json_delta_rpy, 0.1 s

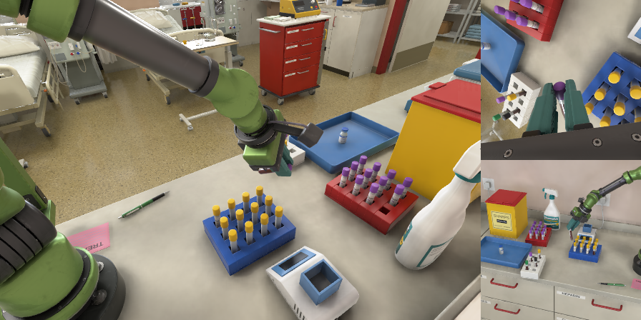R 440 -30 160, 51 8 -86, -66 -61 -44, 15. Camera 184 -331 477, 37 70 -61, 86 -50 -5

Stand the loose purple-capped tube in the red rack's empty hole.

{"arm": {"position": {"x": 8.4, "y": -8.6, "z": 1.8}, "rotation": {"roll": -2.0, "pitch": -2.7, "yaw": 1.9}, "grip": 0.12}}
